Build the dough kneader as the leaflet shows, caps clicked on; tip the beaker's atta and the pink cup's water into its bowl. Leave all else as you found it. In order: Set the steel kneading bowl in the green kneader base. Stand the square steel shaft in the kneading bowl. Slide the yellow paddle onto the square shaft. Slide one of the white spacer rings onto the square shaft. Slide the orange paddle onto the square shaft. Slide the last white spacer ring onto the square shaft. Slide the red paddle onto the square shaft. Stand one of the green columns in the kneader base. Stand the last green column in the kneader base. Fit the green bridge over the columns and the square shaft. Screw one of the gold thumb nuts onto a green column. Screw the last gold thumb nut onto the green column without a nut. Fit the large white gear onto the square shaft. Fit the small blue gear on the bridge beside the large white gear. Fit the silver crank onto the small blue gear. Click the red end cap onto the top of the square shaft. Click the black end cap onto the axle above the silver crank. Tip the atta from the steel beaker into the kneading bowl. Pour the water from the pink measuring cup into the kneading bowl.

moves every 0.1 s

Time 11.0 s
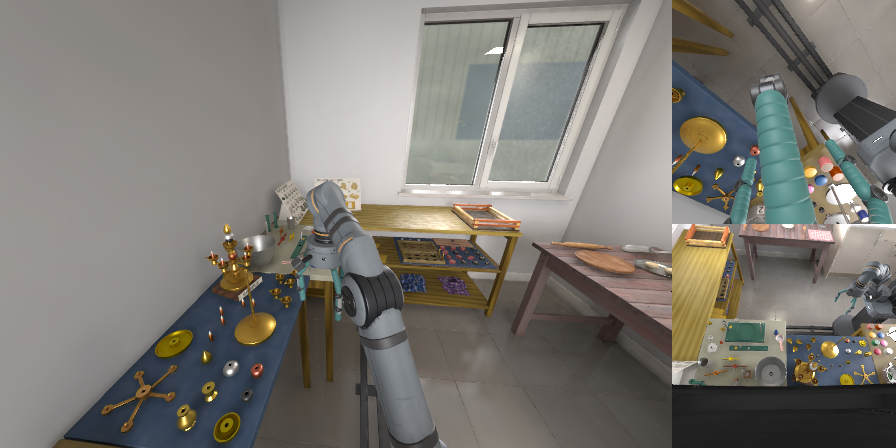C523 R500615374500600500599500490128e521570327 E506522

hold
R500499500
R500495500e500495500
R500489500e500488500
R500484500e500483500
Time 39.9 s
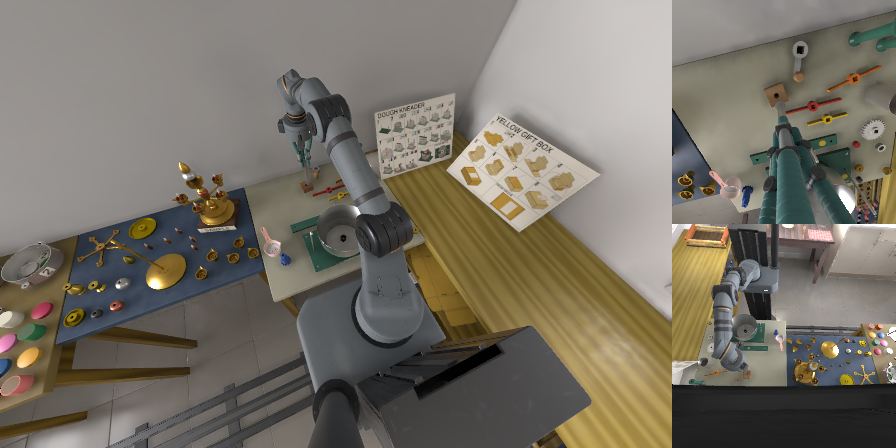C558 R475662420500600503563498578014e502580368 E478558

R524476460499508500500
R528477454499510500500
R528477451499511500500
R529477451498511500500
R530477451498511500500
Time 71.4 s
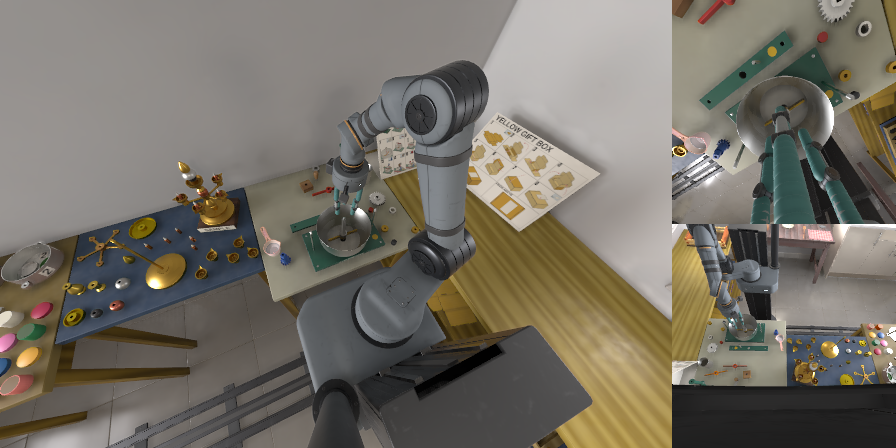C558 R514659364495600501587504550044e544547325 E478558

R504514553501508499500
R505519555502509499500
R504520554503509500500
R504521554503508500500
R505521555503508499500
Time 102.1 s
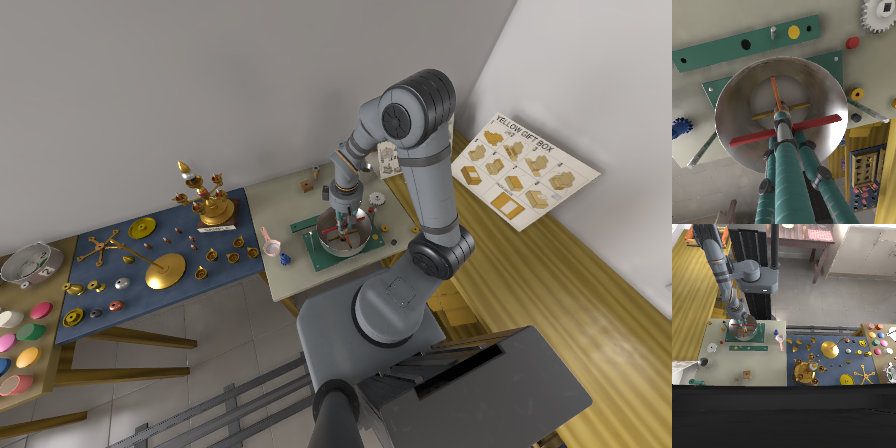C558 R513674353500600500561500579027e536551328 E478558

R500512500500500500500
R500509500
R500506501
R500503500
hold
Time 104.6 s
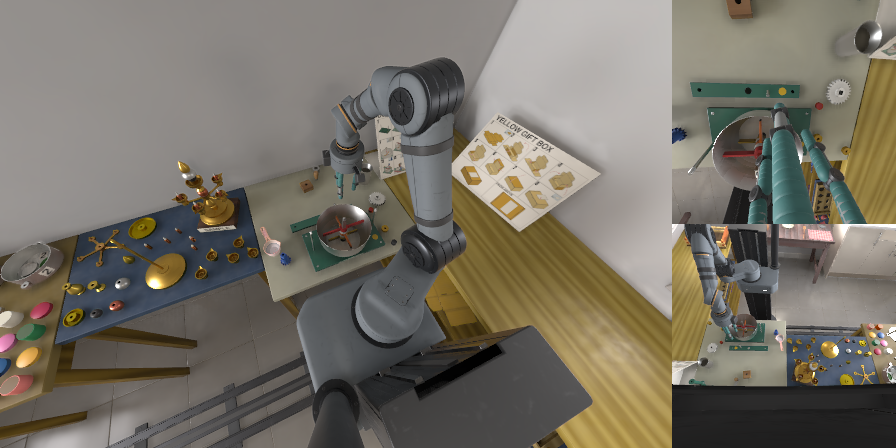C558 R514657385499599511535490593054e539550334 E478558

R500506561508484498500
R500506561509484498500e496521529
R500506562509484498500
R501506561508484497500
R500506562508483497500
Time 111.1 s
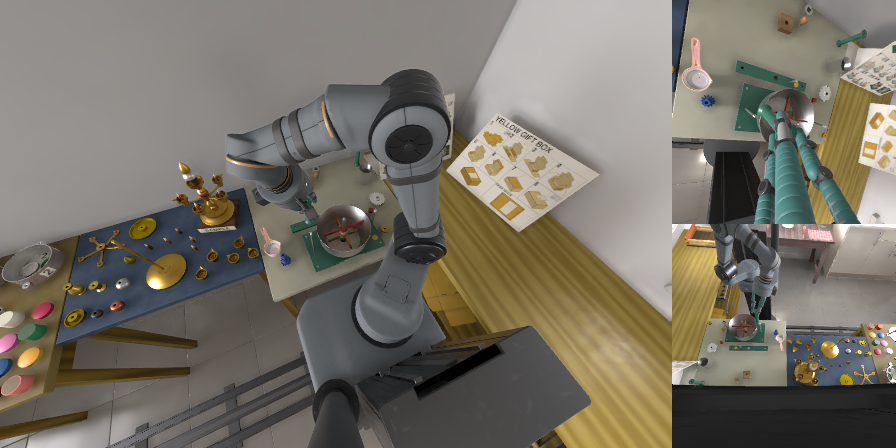C558 R485631344516591538510460591029e528544309 E478558

hold
R500500500499500499500
R499501500498500499500
R498504500496500500500
R498505500494500500500
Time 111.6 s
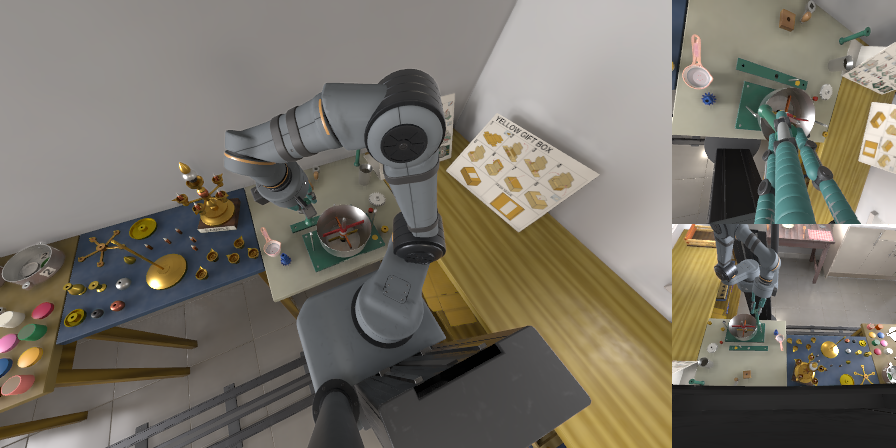C558 R484632344517592535510463593029e527544310 E478558

R499505500494500499500
R499505500495499499500
R499504500496499500500
R500502500497500500500
hold
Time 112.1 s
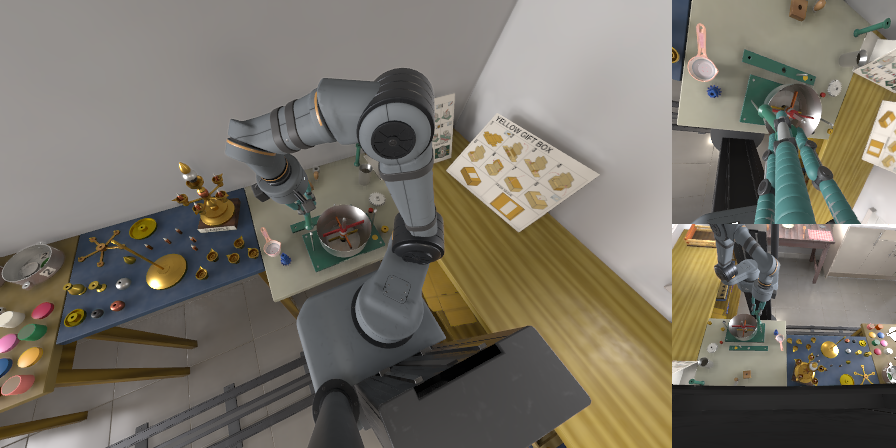C558 R484634345518595526509472596029e525545312 E478558

hold
hold
R500501498
R500503496
R501506495
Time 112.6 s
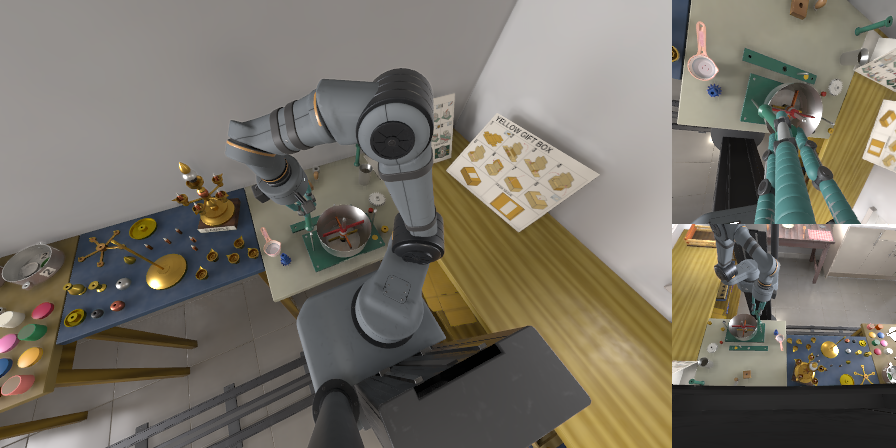C558 R484635344518595526509472596029e525545312 E478558

R501508495
R501510496
R500510498
R501509499
R500508500
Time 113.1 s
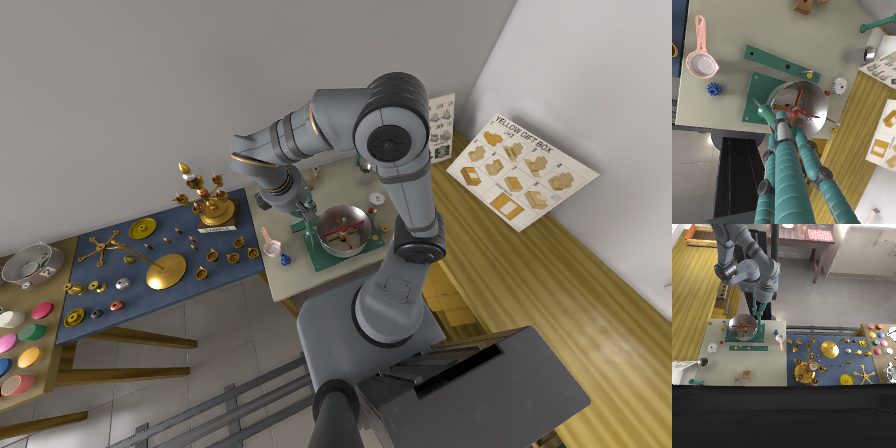C558 R484640342518595526509472596029e524546312 E478558

R500506500
R500505500
R500503500
R500502500
hold
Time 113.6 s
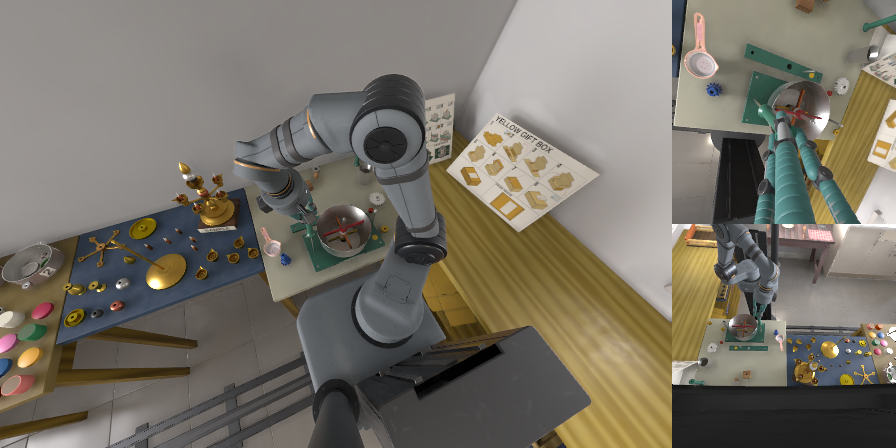C558 R484642342518595526509472596029e523546312 E478558

hold
hold
R500503500e499504499
R500506500e498505499
R500512500
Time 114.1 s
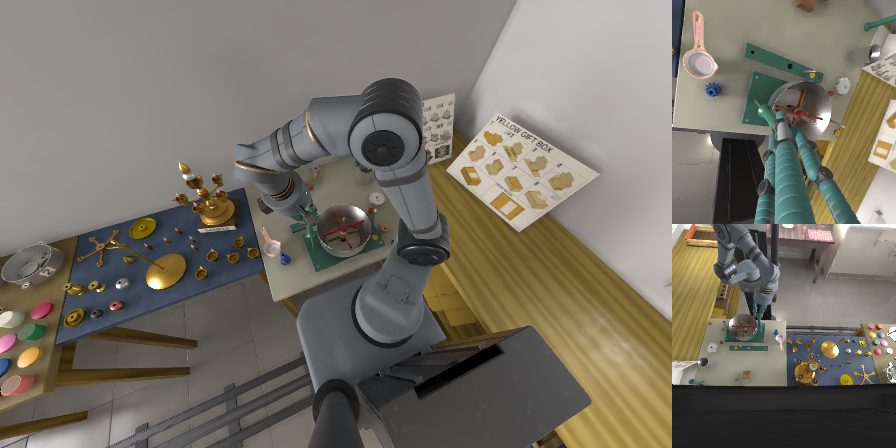C558 R484644342518595526509472596029e522547312 E478558

R500517500
R500521500
R500522500
R500523500500500500500
R500523500
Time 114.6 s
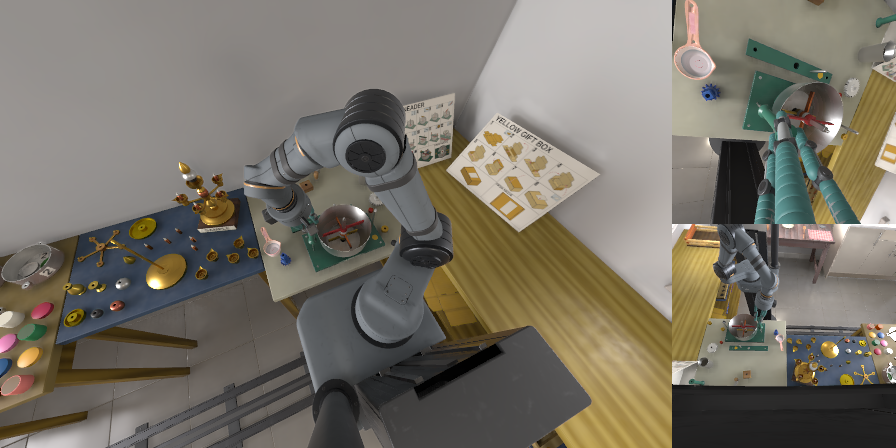C558 R484656342518595526509472596029e518551312 E478558

R500522500
R500522500
R500523501
R500523501
R499522501
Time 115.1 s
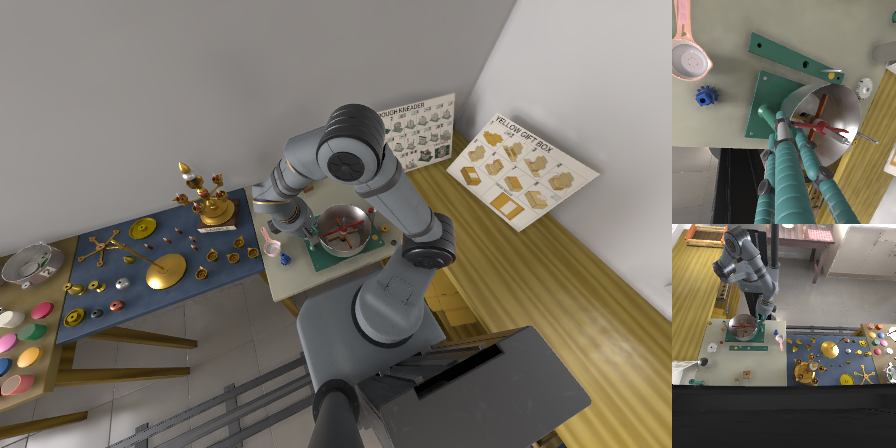C558 R484669342518595526509472596029e512556313 E478558

R499520501
R499516501
R499512501
R499507501
R499504501
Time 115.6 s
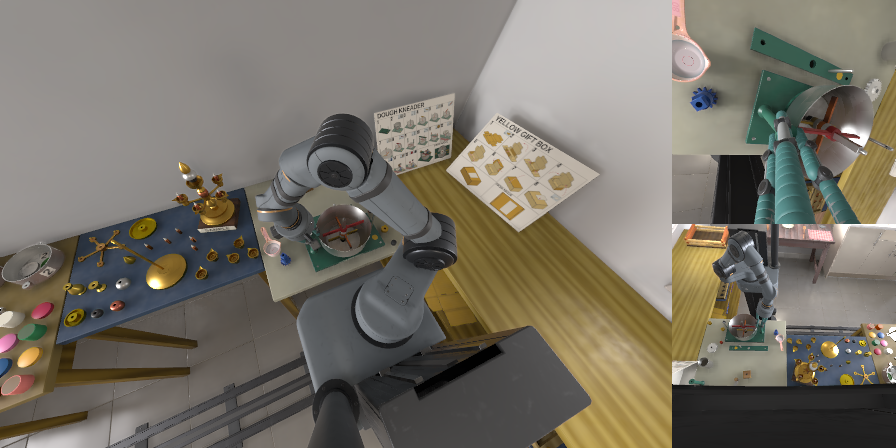C558 R484675342518595526509472596029e508560314 E478558

hold
hold
R500504502500500500517
hold
hold
R500503502
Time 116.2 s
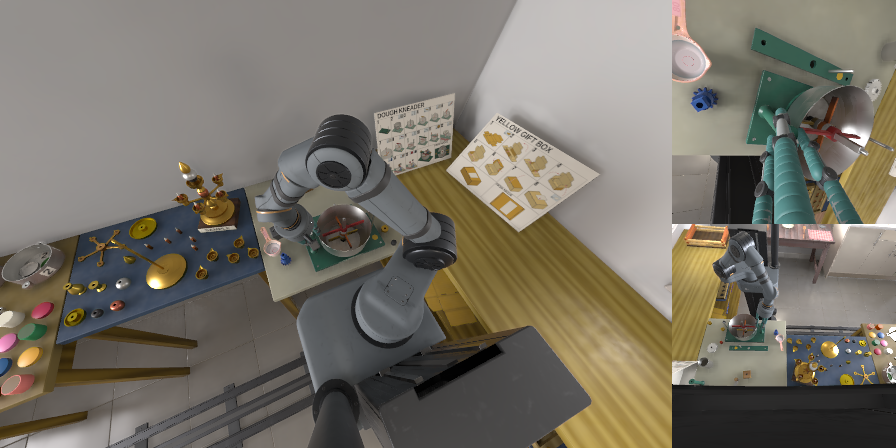C558 R484675342519595526509472595038e507560314 E478558

hold
hold
R500500501
R500497500e505499498
R500488499e510495496
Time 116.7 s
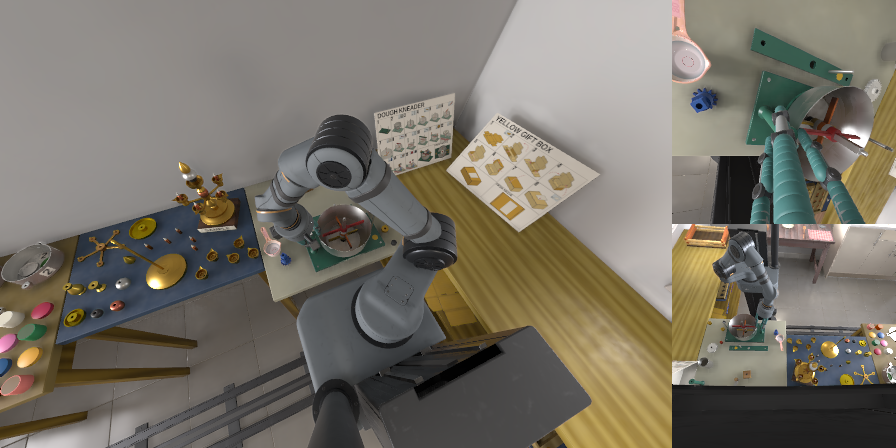C558 R484676342519595526509472595045e508560314 E478558

R499475498
R500467503500500501497
R503465512500499500500
R510470525501499500500
R516480539502499501500
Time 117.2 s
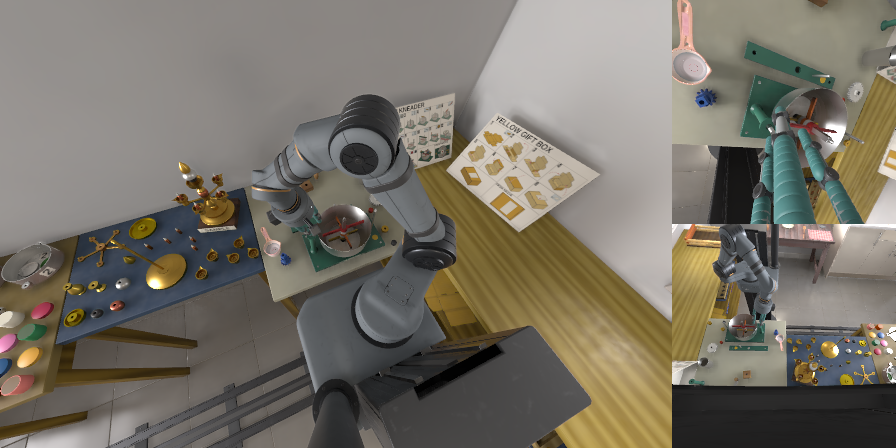C558 R485661345517595527508472596043e517552314 E478558

R521491549502498501500
R522499555502497501500
R522503557502497502500
R522504556502498502500
R524504557503498502500
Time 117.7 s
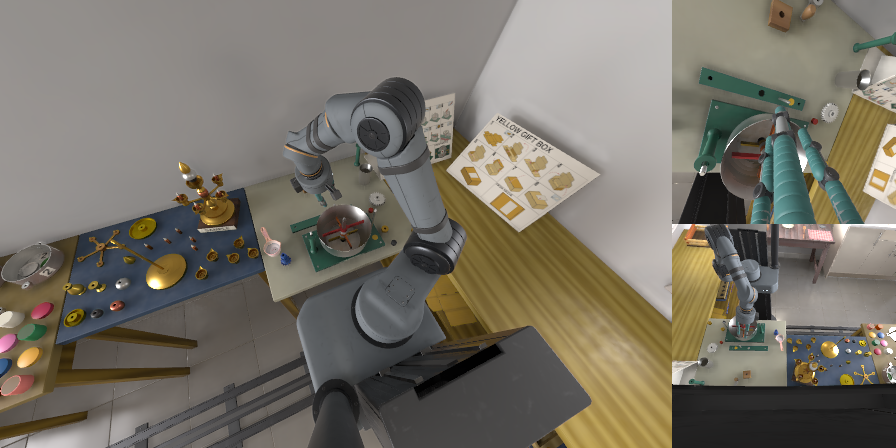C558 R498658376513595530505469595043e526553326 E478558

R523504557503497502500
R523505557503497502500
R522504558503497502500
R522504557503498502500e512517528
R522504557503498502500
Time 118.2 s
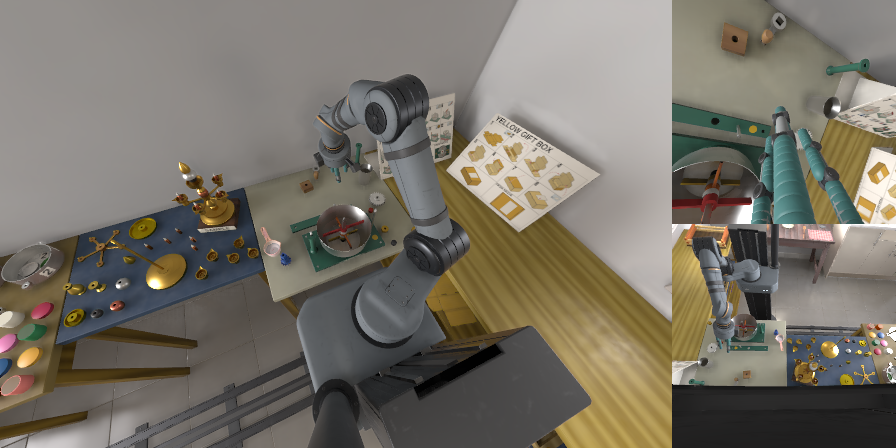C558 R510661407508594534502466594043e532559341 E478558

R523504557503497502500
R522504558503497502500
R522505557503498501500
R522505557503498502500
R521504556504497502500
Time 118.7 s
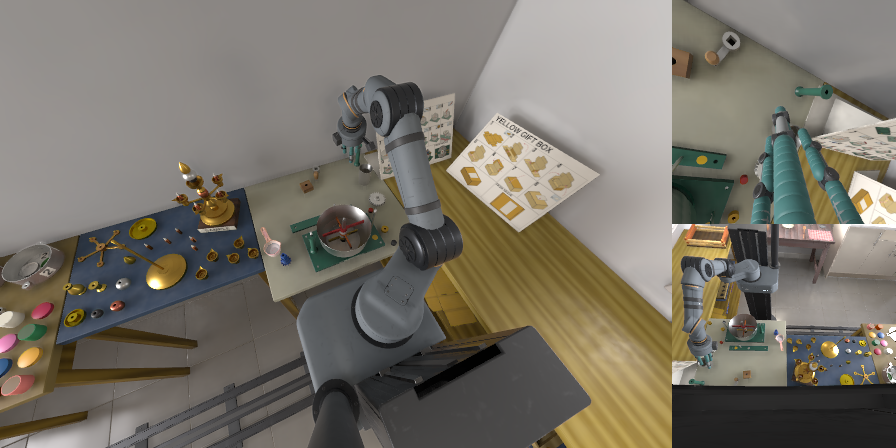C558 R523663438504593537499463593043e537570359 E478558

R521504556504497502500
R518504551
R515503542503498501500
R509502529
R505500517
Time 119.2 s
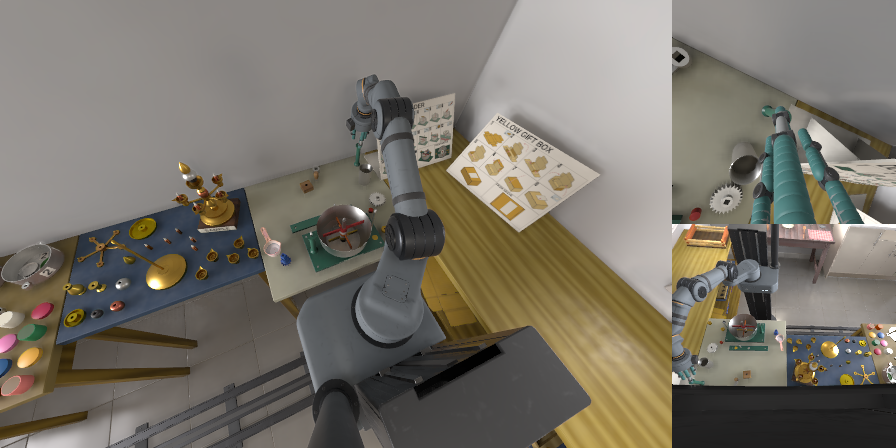C558 R534665461500592540496460591043e540585374 E478558

R501500508
R499501503501500500500
hold
hold
hold
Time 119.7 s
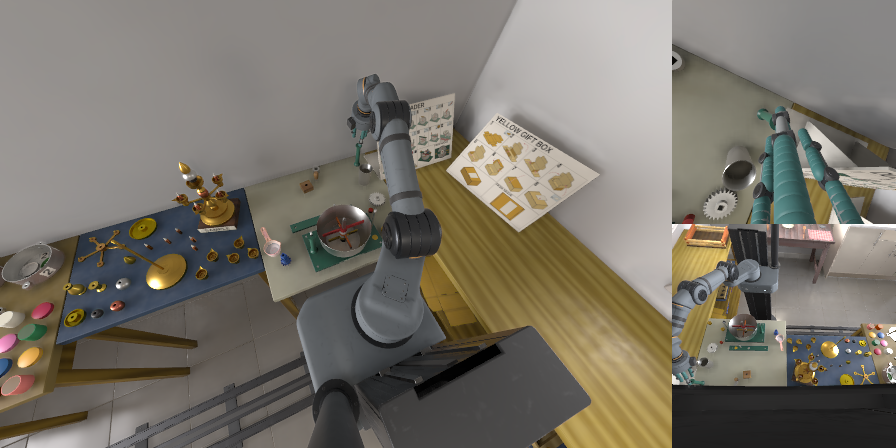C558 R534665464500591541496459591043e540587376 E478558

R499503501
R499508502
R500514503
R500519504
R500520504
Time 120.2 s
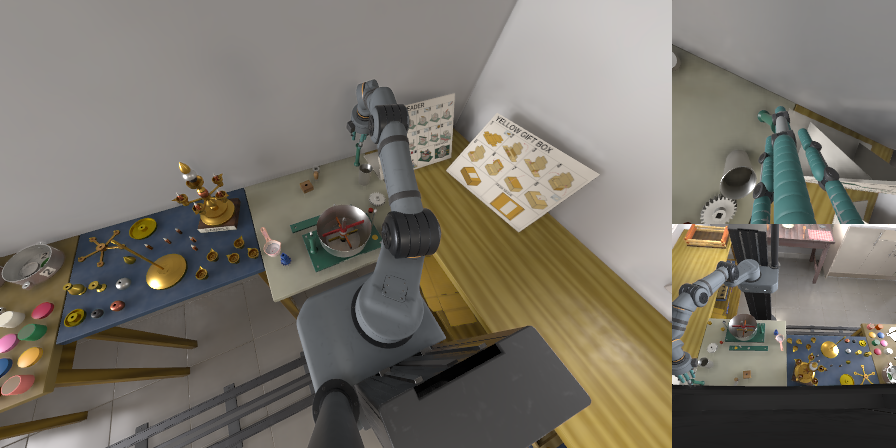C558 R534671465500591541496459591043e539591377 E478558

R500519504
R500516503
R500511503
R500507502
R500504501500500500479
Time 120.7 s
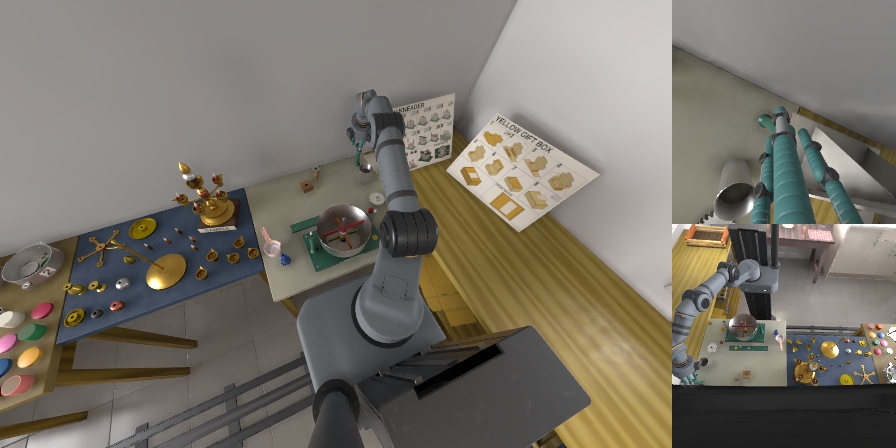C558 R534678466500591541496459591043e539596379 E478558

hold
R500500500
hold
hold
hold
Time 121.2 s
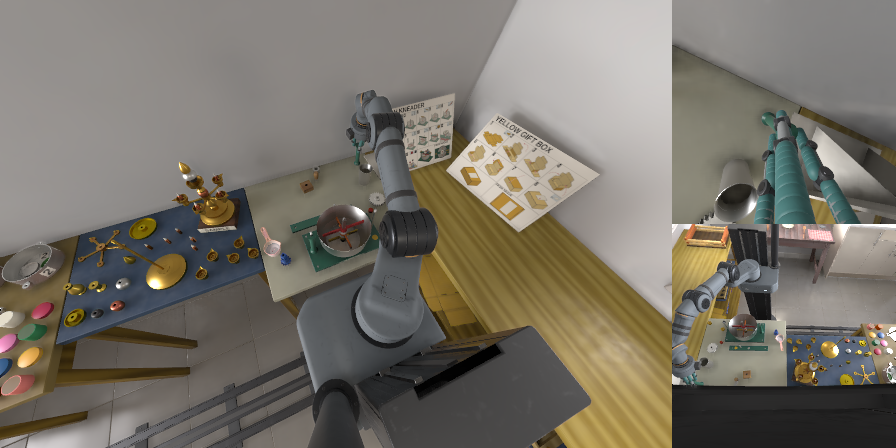C558 R534678467500591541496459591030e539597379 E478558

R500500501
R500497500
R500491499500501500500
R501480493499504501490
R501470486498507502500e503477490
